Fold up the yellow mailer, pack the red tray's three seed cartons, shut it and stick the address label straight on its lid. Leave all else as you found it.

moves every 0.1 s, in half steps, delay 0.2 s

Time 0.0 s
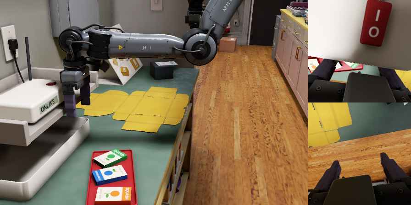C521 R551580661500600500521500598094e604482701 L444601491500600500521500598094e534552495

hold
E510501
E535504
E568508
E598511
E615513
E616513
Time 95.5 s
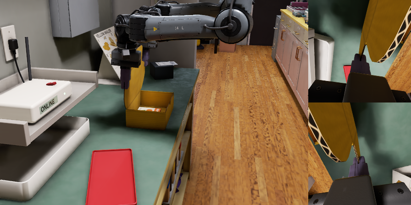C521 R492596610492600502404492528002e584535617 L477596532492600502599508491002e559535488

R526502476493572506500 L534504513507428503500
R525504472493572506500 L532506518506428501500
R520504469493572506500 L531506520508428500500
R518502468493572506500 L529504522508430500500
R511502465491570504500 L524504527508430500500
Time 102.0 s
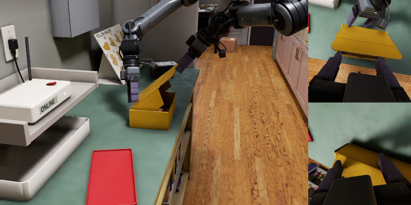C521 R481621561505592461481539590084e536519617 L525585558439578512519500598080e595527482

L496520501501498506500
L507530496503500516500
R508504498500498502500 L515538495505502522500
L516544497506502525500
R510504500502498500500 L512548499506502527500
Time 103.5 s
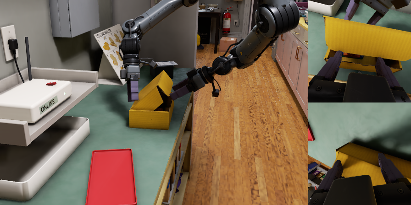C521 R481620561505591460480541589084e536519618 L519612560418555513516500599080e587531492

R511512502507498503500 L492514502
R508512500510498506500 L508522498499502496500
R510512500512498510500 L512522499
R510512500513498514500e520510516 L512516497
R508514500513498514500e517508515 L514510497
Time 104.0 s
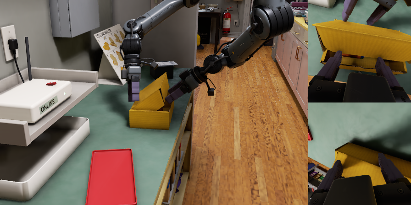C521 R482620561503593463478537590084e538521619 L516616561424564513516500599080e584532491

R506514501516498515500 L520506496
R504516501517496515500 L531500493
R502516502515496513500 L545492492
R500518502510498510500 L551484491
R498510502 L545480490
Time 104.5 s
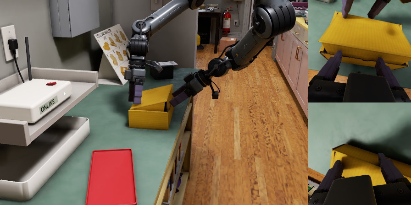C521 R482622560491596474472523593084e543523623 L521618560425564513517500599080e586531492

R497468503 L527486494
R497432503
R495448505
R498484502
hold
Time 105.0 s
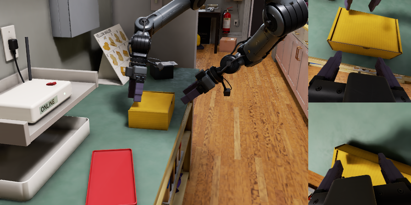C521 R482616561487597478470518594084e544523626 L531615558425564513517500599080e592529489

L500500500
B500498500
B500488500
B500475500
B500465500
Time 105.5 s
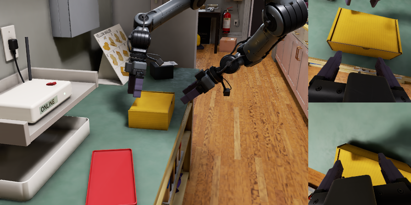C521 R482614561487597478470518594084e544523627 L531615558425564513517500599080e592529489

B500465500
B500477500
hold
hold
hold
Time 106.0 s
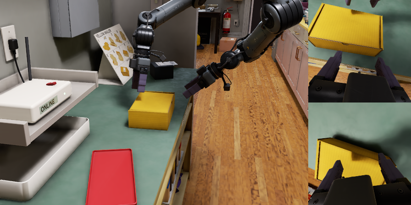C521 R485614577487597478470517594084e548523642 L534615575425564513517500599080e595529504

hold
hold
hold
R513492534493512506460 L490490494494516501460
R527484570485526514460 L479480490488534501460
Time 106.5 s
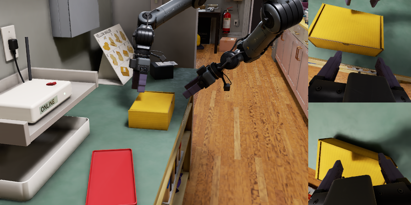C521 R485614576487597478470517594084e547523642 L534615573425564513517500599080e595529504

R537484586483530516460 L477478491486540501460
R534482583481530516500 L477476489484540501500
R534480581481530516500 L475476487484540501460
R534480583483530516460e591476581 L475476489486540503473
R534482583483530516470e587470571 L475478489486540503500
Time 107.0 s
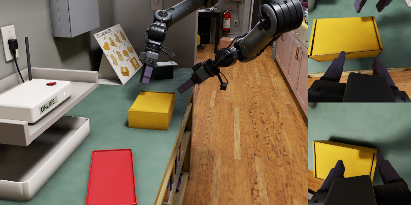C521 R492610592472591471487527596068e567524663 L529610570430566526543510590057e588529488

R532482583481530516500e585466561 L475478489486538501500
R532482583481530516500e581462552 L477476489486538501500
R532482583483530516500e575462543 L477476489486540501500
R532482581483530516500e569462536 L475478489486540501500
R531482579483530518500e564462531 L475478489486538501500
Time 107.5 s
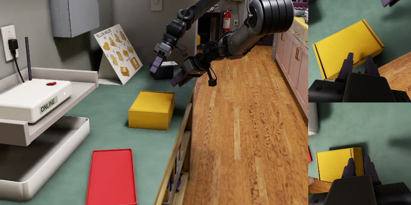C521 R501605615450580467509542590024e590516681 L523603567442570541573522565030e574526470

R534482581483530516500 L477476489486538501500
R534482581483530516500 L477476489486540501500
R532482581483530516500 L475478489486540501500
R532482581485528517500 L475478489486540501500
R532482583500518518500 L477476491486542503500
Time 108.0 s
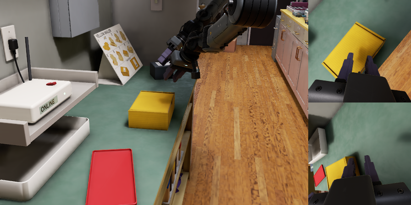C521 R510599637430566473526559577024e607505689 L516597564458576550591530530030e558519457

R532482581521504520500 L477476489485544505500
R532482581544488523500 L477476489483544508500
R532482581562476523500 L477478489484546510500
R532482581570472522500 L477478489484548512500e442474498
R532482581570474522500 L477478491484548512500
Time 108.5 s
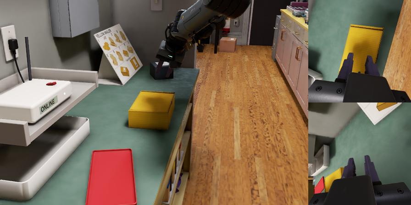C521 R519594660417553485521555581024e616496693 L509590561475582551592536487030e543512451

R531482579571474524500 L477478489484548510500
R534482581571472524500e497490507 L477478489484548510500
R532482581571472524500 L475476489484548510500
R530482582571472524500 L477478491484548510500
R533484579570472522500 L477478489482548512500
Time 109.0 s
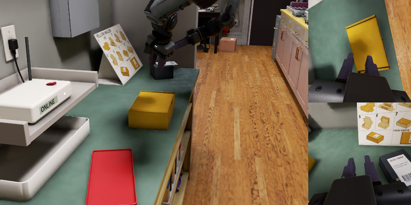C521 R528589683409541494490493599024e617490697 L503584558489588546572540442030e528505452

R532482581568472522500 L479478488482548512500
R530480583569474524500 L477476491484548512500
R532480581571474524500 L475476489484546510500
R531482579571472524500 L477478487482546510500
R523482577571472524500e477574452 L477478491484548512500
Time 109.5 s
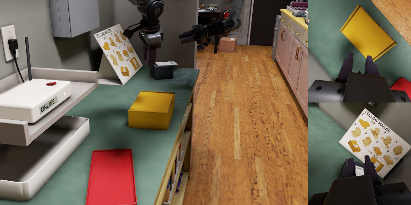C521 R537584706404524490475430567024e617494694 L496578555498594535533534412030e515501459

R495494554568474522500e452580447 L477478491484548512500e449468529
R470506531563476519500 L477478489484544510500e445456528
R470506513539486512500 L482484492489526506500e465468518
hold
hold
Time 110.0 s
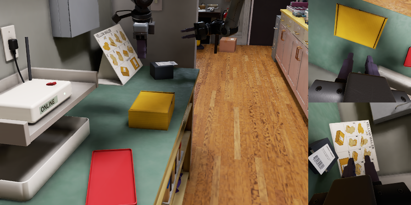C521 R539581722404515477485401502024e607512683 L490571551500598520487520403030e502494466

hold
hold
hold
hold
L500500498
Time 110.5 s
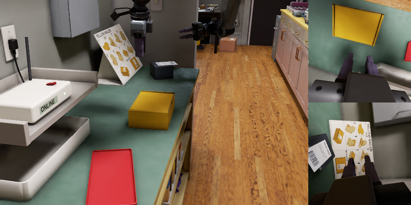C521 R537581722404514476486401497024e604513682 L489571551500598519484518403030e501493467

hold
hold
hold
R500502500 L500504500
R500512500e498514498 L500512500e500512498
R500524500e498528500 L500524500e500526498
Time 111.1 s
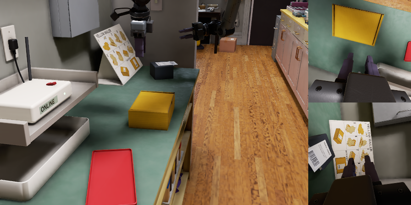C521 R537581722404514476486401497024e604513682 L489571551500598519484518403030e501493467

R500536500e500538500 L500534500e500536498
R500544502e495544497 L500544500e500540500
R500550500e490548492 L500550500e502544500
R500546500e493544495 L500546500e502542500
R500540500e498540500 L500540500e500540500
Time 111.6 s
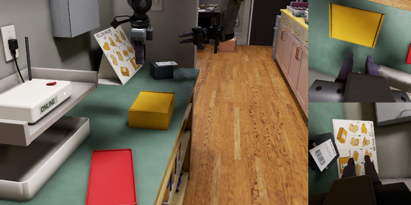C521 R537589723404514476486401497024e603521681 L489579551500598519484518403030e501500467

R498540502e500540502 L498540500e500540500
R498540500e500540502 L498540500e500540500
R500540500e500540500 L500540500e500540500
R500540500e500540500 L500540500e500540500
R500540500e500540500 L500540500e500540500
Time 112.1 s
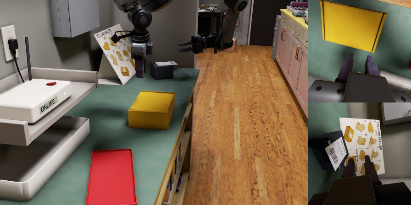C521 R537601723404514476486401497024e603533681 L489591551500598519484518403030e501512467

R500538500e500540500 L500538500e500540498
R500540500e500540500 L500538500e500540498
R500540500e502538502 L500538500e500540498
R500540500e502540502 L500540500e500540500
R500538500e502540502 L500538500e500540500
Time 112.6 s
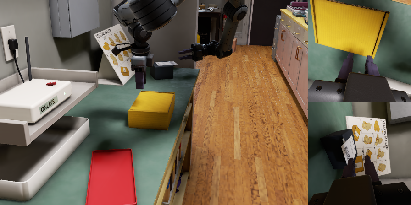C521 R537612723404514476486401497024e602545680 L489602551500598519484518403030e501523467

R500532500e508534507 L500530500e498536498
R500520500e510522508 L500520500e498526498
Re505508505
hold
R500500500
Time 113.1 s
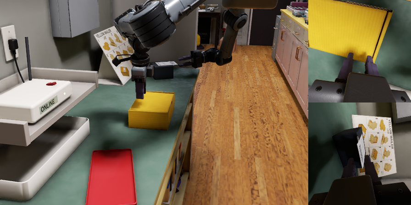C521 R537622723404514476486401497024e604554682 L489611551500598519484518403030e501533467

hold
hold
R487502497500498502500
R472502492
R465500491
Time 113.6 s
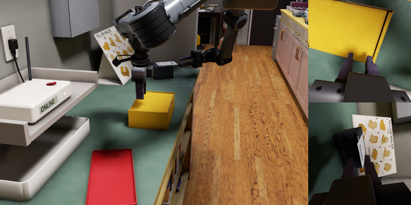C521 R537621723404514476486401497024e604554682 L489611551500598519484518403030e501533467

R472500494
R485502497
hold
hold
R500500500500500500476
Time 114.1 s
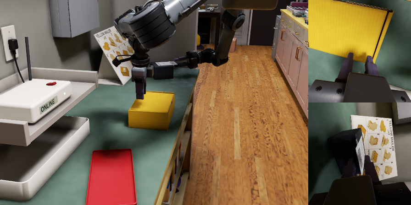C521 R530622721404513475487401496024e601554682 L489611551500598519484518403030e501533467

hold
hold
hold
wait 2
R502504500
R504496501
